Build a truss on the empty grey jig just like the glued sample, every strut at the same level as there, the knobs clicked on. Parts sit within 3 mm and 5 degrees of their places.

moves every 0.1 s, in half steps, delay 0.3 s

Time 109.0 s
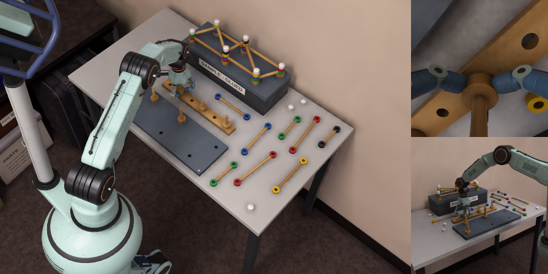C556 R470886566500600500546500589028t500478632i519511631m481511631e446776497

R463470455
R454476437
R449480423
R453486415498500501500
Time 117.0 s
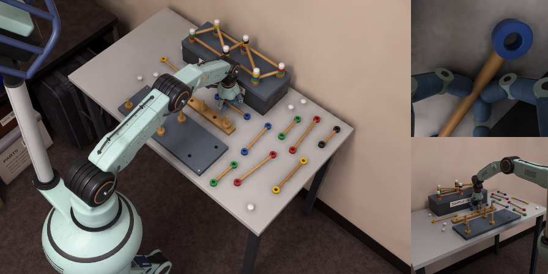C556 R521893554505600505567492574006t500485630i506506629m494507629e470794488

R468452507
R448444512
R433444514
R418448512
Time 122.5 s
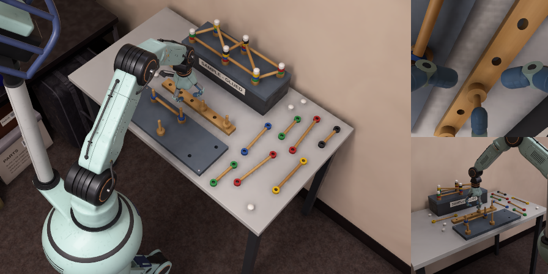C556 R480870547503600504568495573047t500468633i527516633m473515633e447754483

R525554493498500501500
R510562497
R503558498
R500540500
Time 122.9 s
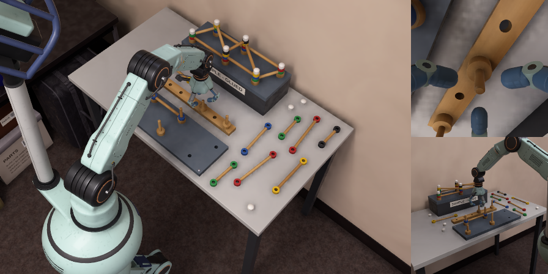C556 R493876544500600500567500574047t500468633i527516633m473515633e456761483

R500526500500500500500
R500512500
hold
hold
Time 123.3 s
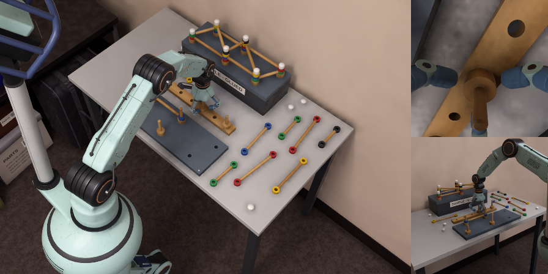C556 R493886544500600500567500574047t500468633i527516633m473515633e459768486

hold
R500502500t500511500i490494500m511494500
R500504500
R500504500t500507500i490494500
Ri498499499m502499499
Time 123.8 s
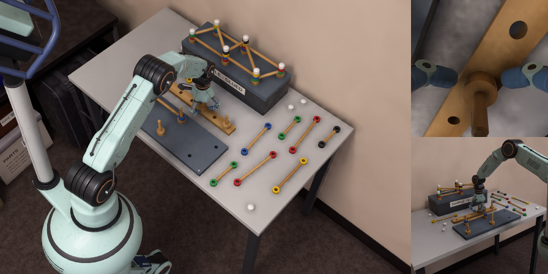C556 R493887544500600500567500574046t500469633i527516633m473515633e459769487

Rt500506495i490494493m510494493
Rt500514490i481489484m519489484
R500500500t500519486i475485477m526485477
R500496500t500518488i475486479m525486479
R500490500
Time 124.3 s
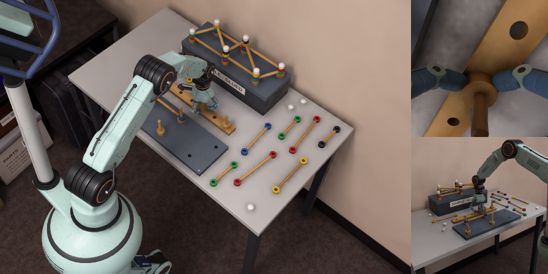C556 R493888544500600500567500574029t500477633i520511633m481511633e459770487

R500480500
R500472500
R500470493500496500500
R499472483499492498500
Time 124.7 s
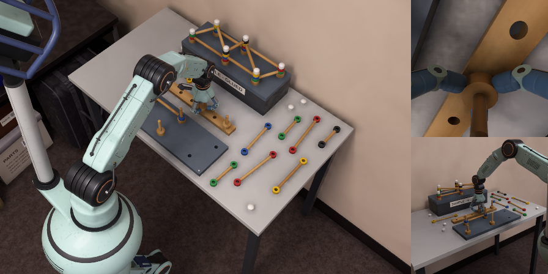C556 R493887544500600500567500574028t500478632i519511632m481511632e459769487

R501478469499486498500
R505482454498478501500
R506488435498470501500
R511494422500466500500
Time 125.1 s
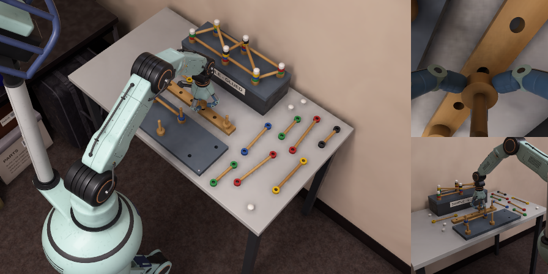C556 R493881542500600500565500576028t500478632i519511632m481511632e458764484

R516498412500460500500
R521498406498456501500
R524498406498456501500
R528500411500458500500
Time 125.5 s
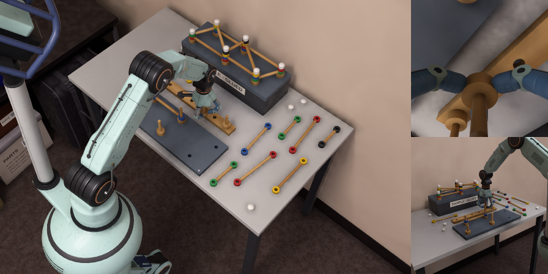C556 R495878529500600500548500588028t500478632i519511632m481511632e459756477

R529502423499462498500
R529502435497468500500
R524506452497476500500
R517512467500484500500
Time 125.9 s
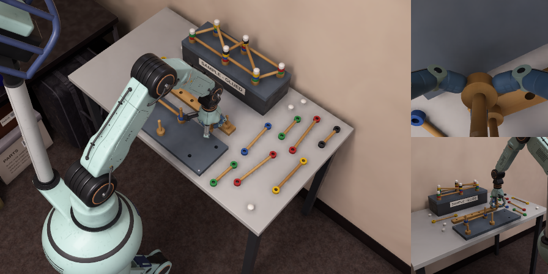C556 R501878509499600501517500599028t500478632i519511632m481511632e462749467

R508518481500490500500
R504520492
hold
R500502500
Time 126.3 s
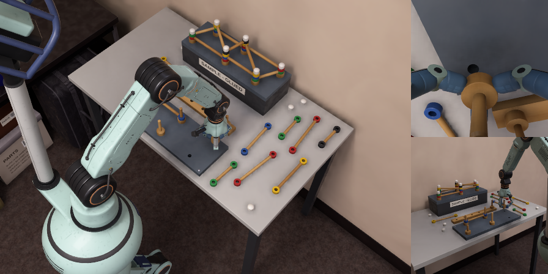C556 R506880497500600500497500600028t500478632i519511632m481511632e465748463

hold
hold
hold
R500504500497500500500
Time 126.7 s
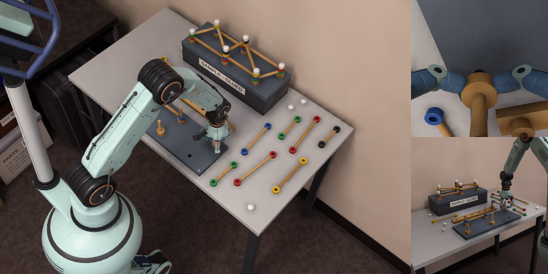C556 R507882496500600500495500600028t500478632i519511632m481511632e467750463

R500506500496500501500
R500508503
R501510502
R500512500
R500512500
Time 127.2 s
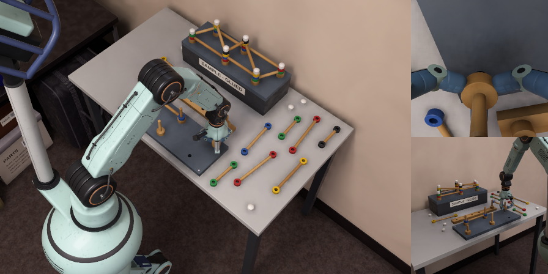C556 R507883496499600498495502600028t500478632i519511632m481511632e467751464

R500510500
R500510500
R500512500
R500512500
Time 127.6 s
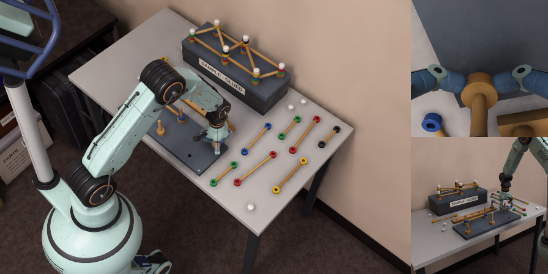C556 R507885496499600498495502600028t500478632i519511632m481511632e468752465

R499508498
hold
hold
R500500500t500516489i478487482m523487481
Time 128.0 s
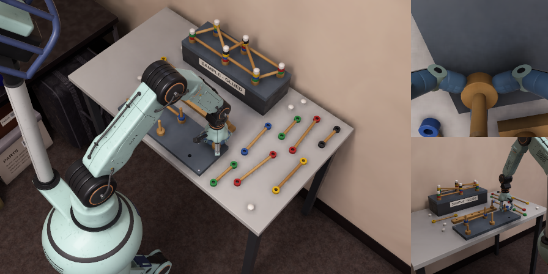C556 R507888496499600498495502600028t500478632i519511632m481510632e469754465

Rt500508495i489493493m512494493
R500498500t500499500i500500501m500500501
R500496500t500497500i502501500m498501500
R500490500t500495500i504502500m496502500
R499482498t500491501i507504499m492505499
R500474490500496500500t500493500i507504500
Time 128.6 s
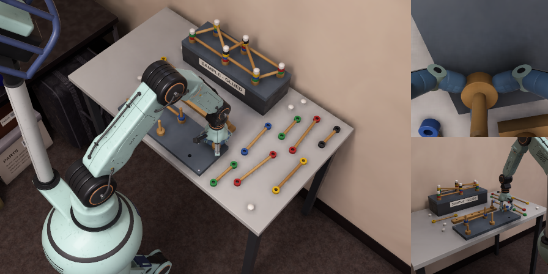C556 R507888496499600498496502600029t500477632i520511633m481511633e469754465

R501472479500492500500t500496500i504503500m495503500
R502482460500486500500
R505496444500480500500
R515500431500474500500
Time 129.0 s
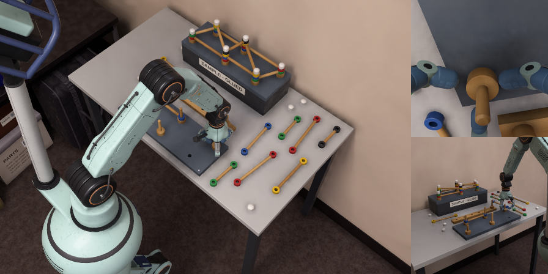C556 R507883495500600498493502600045t500469633i526515632m474515632e467751464

R527500424500466500500
R544498429500462500500
R558500438500460500500
R570504454500462500500
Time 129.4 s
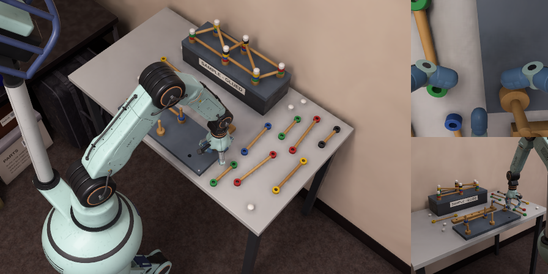C556 R509882482500600499476501597046t500469632i527516632m473515632e468747457

R578506471500464500500
R573512484500470500500
R564518494500476500500
R544520499499484498500
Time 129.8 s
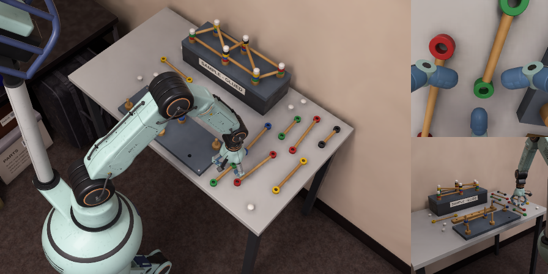C556 R523882470499600500449500586046t500469632i527516632m473515632e474749450

R528520501500490497500
R514516502
R504510499
hold
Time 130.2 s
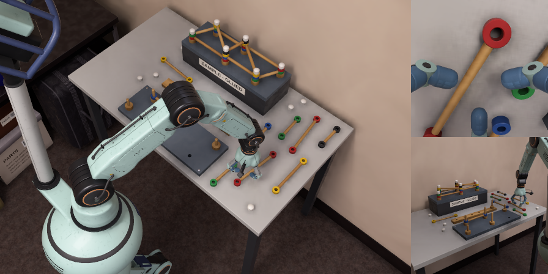C556 R535886469499600500436500577046t500469632i527516632m473515632e482757449

hold
hold
R498516501498500501500t500511500i490494500m510495500
R498532501
R500530500t500512500i490494500m510494500
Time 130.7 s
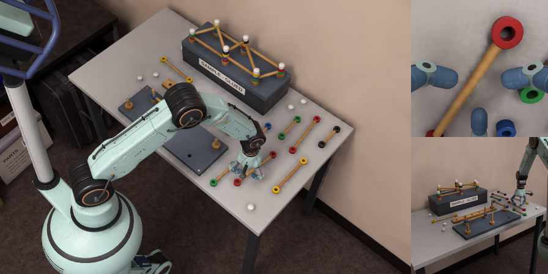C556 R536888469500600500435500576046t500469632i527516632m473515632e483759449

R500518500t500510500i490494500m510494500
R499510498t500508500i491494500m510494500
Rt500508500i496497500m504498500
Rt500495500i496497500m499500500
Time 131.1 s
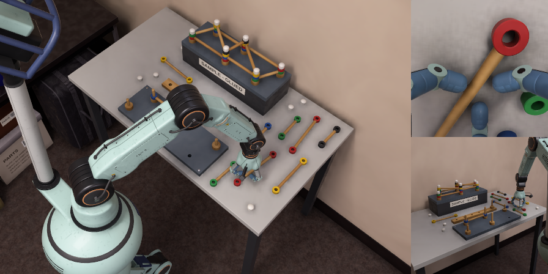C556 R536893469499600499435500576026t500479632i518511632m481511632e485763450

R500504500t500505495i491494493m508494493
R500502500t500512490i482488484m518488484
R500494500t500519485i478486475m524486476
R498484501t500518487i482487481m519488482
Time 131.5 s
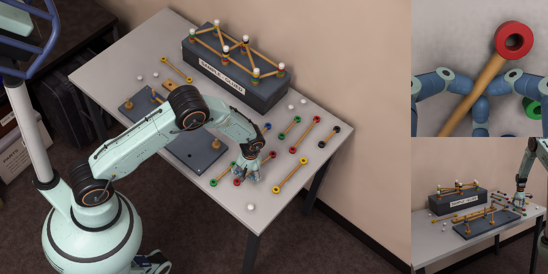C556 R536893469499600499435500576015t500484633i512509633m487509633e486763450

R494470505500498500500t500519487i482487481m519487482
R488454507500494500500
R475436514500486500500
R461428522500480500500
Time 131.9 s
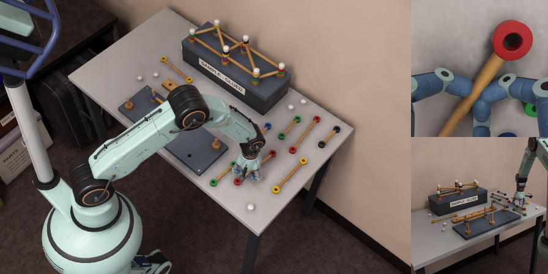C556 R536892469499600499435500576006t500485631i506506629m494506629e485762450

R446430531500474500500
R435434537500468503500
R423444544500462503500
R416458549500456500500
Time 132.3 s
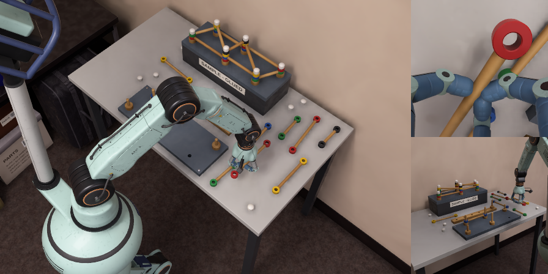C556 R531879472500600500428500569006t500485631i506506630m494507630e477752450

R413470551500454500500
R412480552501456502500
R413490551500456503500t500517488i482487481m517487482
R413496551500454503500
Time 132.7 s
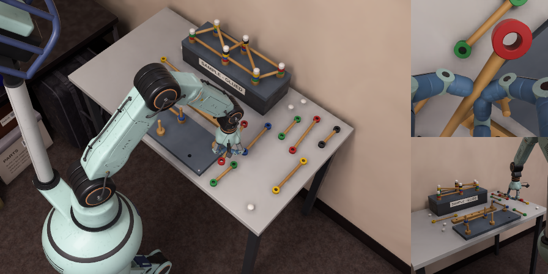C556 R514867481500600499411500546006t500485631i506506630m494507630e464740451

R415500550501456502500
R412500549501456502500
R412500549501456502500
R413500551501456502500
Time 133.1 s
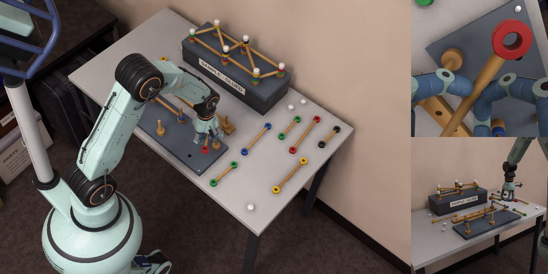C556 R494864492500600499401500512006t500485631i506506630m494507630e453735455

R415500550500456500500
R412500549500456500500
R412500549500456503500
R413500551500456503500
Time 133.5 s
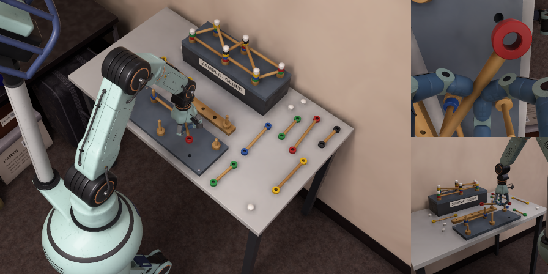C556 R475864503500600499402500478006t500485631i506506630m494507630e444733459

R420502546501460502500
R431502538501466502500
R444500532501472502500
R457500526501478502500
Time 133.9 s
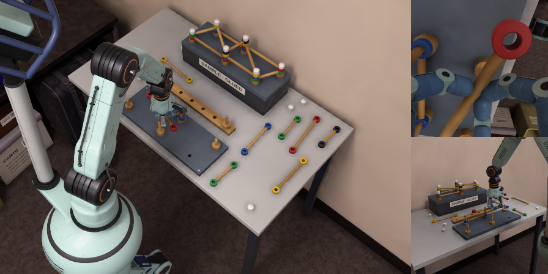C556 R455864513500600499415500447006t500485631i506506630m494507630e436733464

R471504517501484502500
R483506511501490502500
R494508505
R498508501
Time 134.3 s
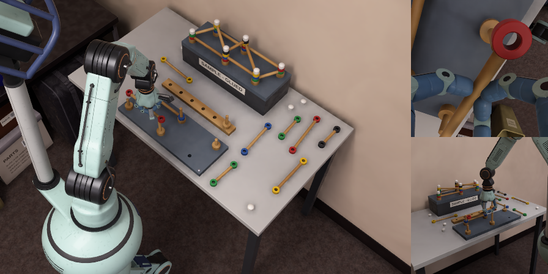C556 R442864520501600499429500429006t500485631i506506630m494507630e431733468

hold
hold
hold
R502500499503504500500
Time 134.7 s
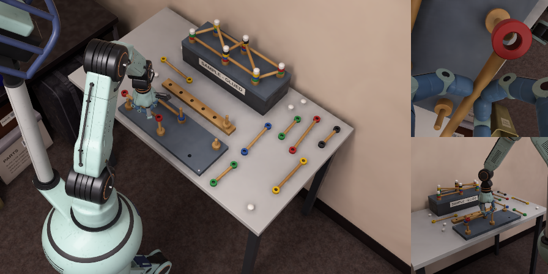C556 R440866522500600500433500426006t500485631i506506630m494507630e431734469

R503500500504508499500
hold
hold
R500506500502500499500
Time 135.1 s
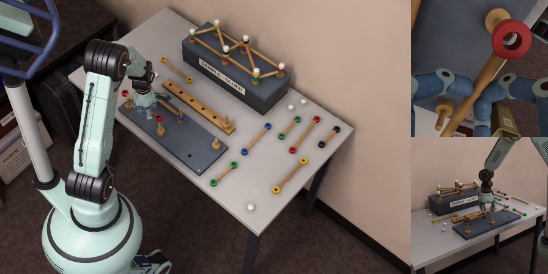C556 R440866522500600501431501428006t500485631i506506630m494507630e431734469

R500512500
R500518500502500499500
R500524500
R500532500
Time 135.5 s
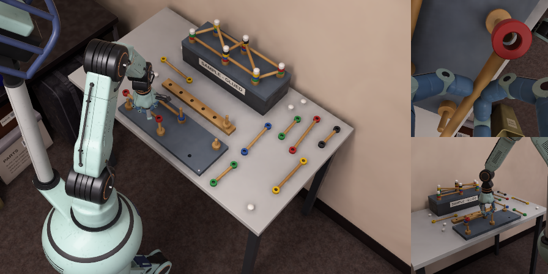C556 R440867522501600502430502428006t500485631i506506630m494507630e431734469

R500536500
R500534500
R499534498
R500536500
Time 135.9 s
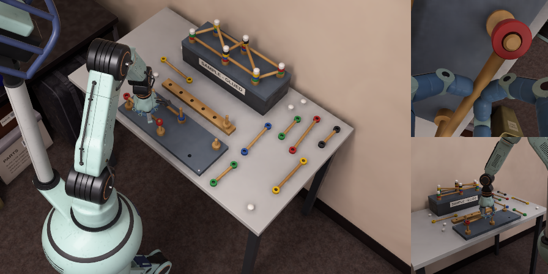C556 R440873522501600502430502429006t500485631i506506630m494507630e431737473

R500536500
R500530500
R500520500
R500510500
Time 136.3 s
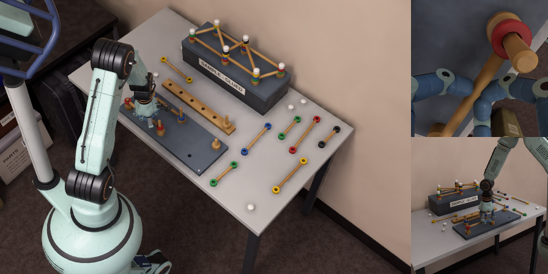C556 R440881522501600502430502429006t500485631i506506630m494507630e433742478

hold
hold
R500500500t500509495i490493492m509493492
R500498500t500501500i499500500m501500500
Rt500498500i502501500m498501500
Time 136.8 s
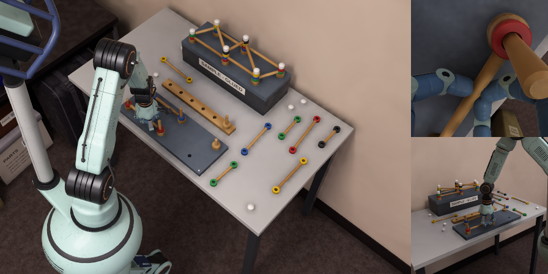C556 R440884522501600503430503429005t500485631i506506630m494507630e434744480

R500498500t500496499i504502500m496502500
R500490500t500490499i512505500m489505500
R500476500t500482502i521510501m480509502
R502452499t500487501i518508502m483507502
R506432498500502500500t500495501i511505502
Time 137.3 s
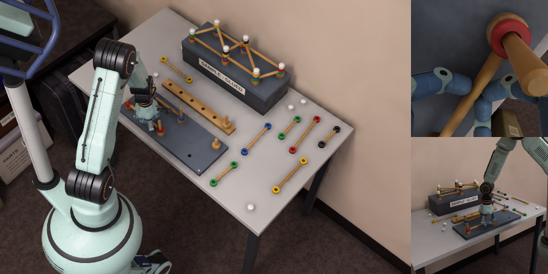C556 R440884522501600503430503429010t500482632i508508630m493508630e434744480

R519422498498506501500t500501500i503501501m495501501
R533424500498510501500
R553442500498514501500t500501500
R571464501499518498500
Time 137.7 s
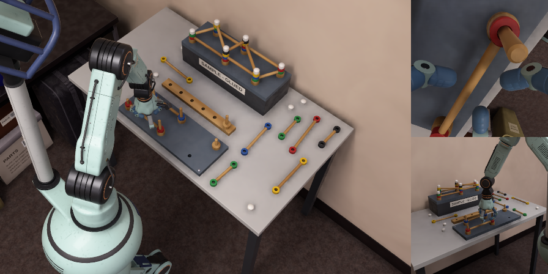C556 R441874522501600503430503429046t500467633i526516632m475515632e432738474

R587482499499524498500
R597494499498528501500
R604500498498528501500
R607502499499530498500
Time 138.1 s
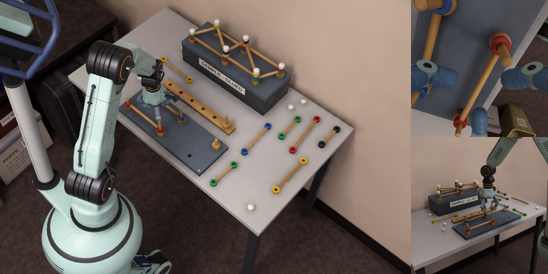C556 R452861522501600502423502437046t500469633i526516632m473515632e434733466

R606500497499530498500
R604500498500530500500
R604500498500530500500
R604502498499528498500
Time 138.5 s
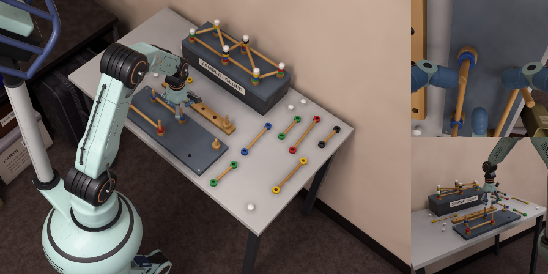C556 R474860522501600501411501455046t500469633i526516632m473515632e444737466

R602504498499526498500
R593512497500526500500
R577534499500522500500
R560558500500518500500
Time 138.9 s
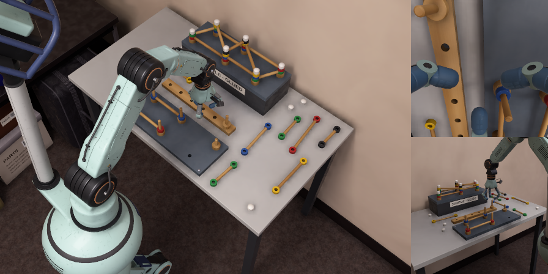C556 R497861522500600500403500476046t500469633i526516632m473515632e455744468

R540576500500510500500
R523582500500506497500
R510576500
R503560500
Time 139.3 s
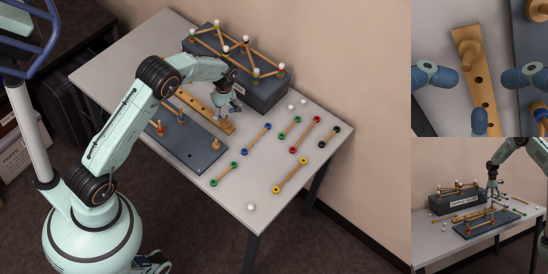C556 R514868522499600500400499493046t500469633i526516632m473515632e465755471

R500544500500500500500
R500526500
R500510500
hold
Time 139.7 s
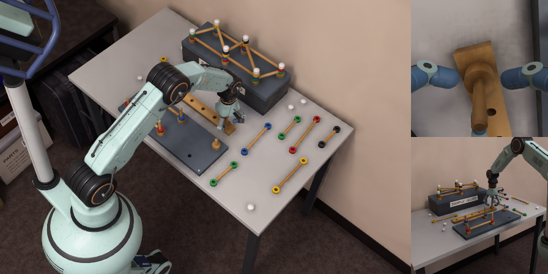C556 R518884522500600500400500495046t500469633i526516632m473515632e471766475

hold
hold
R498504501t500510499i490494500m510494500
R498506501
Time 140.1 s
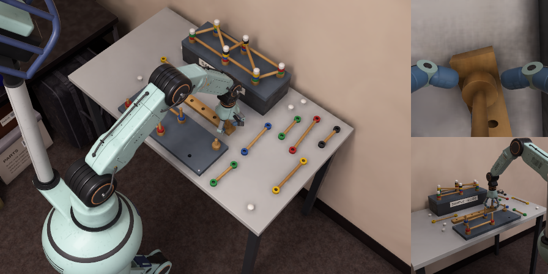C556 R518887522499600499400499495046t500469633i526516632m473515632e471768475

Rt500506500i491494500m510495500
Rt500499500i499499500m502499500
Rt500505496i491494493m509495493
Rt500514491i481489485m518490485
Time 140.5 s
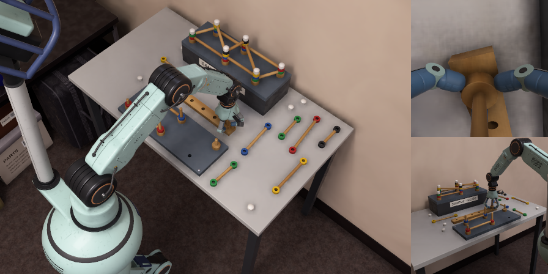C556 R517888522500600499400500495030t500477632i520512633m480511633e471768476

Rt500519487i475486478m525486478
R500496500t500518489m523487481
R500490500i476486480
R500480500
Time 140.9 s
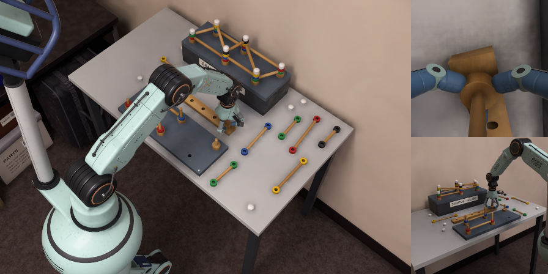C556 R517888522500600499400500495028t500477631i519511632m481510631e471769476

R499472498
R490468497500504500500
R480470493500508500500
R462476486500516500500
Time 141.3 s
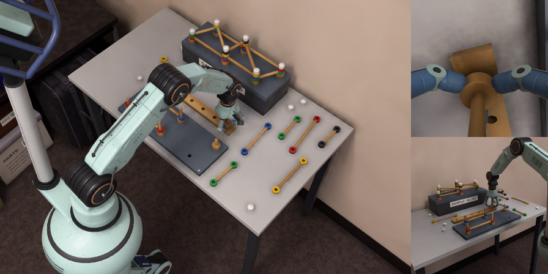C556 R517885522500600500400500495028t500477632i519511632m481510632e471767475

R445482477500524500500
R429488463500534500500
R418492452498542501500
R417496440500544503500
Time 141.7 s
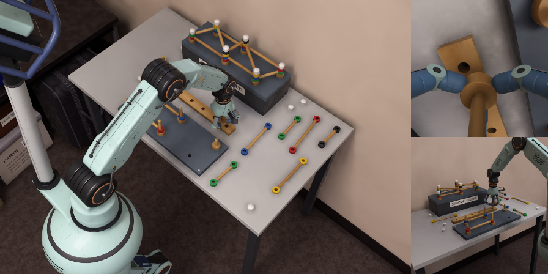C556 R511879520500600500400500505028t500477632i519511632m481510632e467760473

R422498431501546502500
R432500424498544501500
R442502421498542501500
R455506428498536501500
